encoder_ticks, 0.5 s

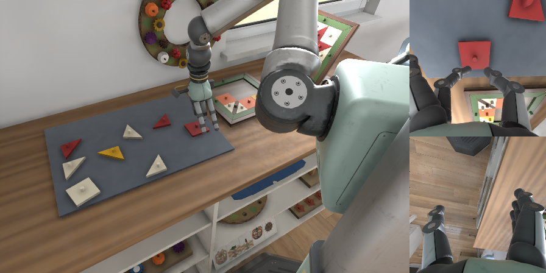R joints 144 31 -115 119 -72 42 113, 424 -139 247, -1 -1 -100, 47 88 -1, 126, tips 0 -75 145, 23 74 147, 0 74 147, -23 74 147. L joints 126 -3 115 128 52 16 5, 333 481 66, 1 -1 -100, 79 61 0, 23, tips 0 21 145, 23 -102 129, 0 -20 146, -23 -102 129. Torso joints 675. Base. Camera -406 294 646, 73 16 -67, 24 -97 3
3683,2401,736,3407,1224,2523,3330,126,0,-75,145,23,74,147,0,74,147,-23,74,147,3485,2016,3353,3502,2637,2228,2106,23,0,21,145,23,-102,129,0,-20,146,-23,-102,129,675,0,0,2048

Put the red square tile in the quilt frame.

3683,2401,736,3407,1224,2523,3330,126,0,-75,145,23,74,147,0,74,147,-23,74,147,3477,2028,3345,3515,2633,2212,2099,23,0,21,144,23,-102,130,0,-20,146,-23,-103,129,675,0,0,2048
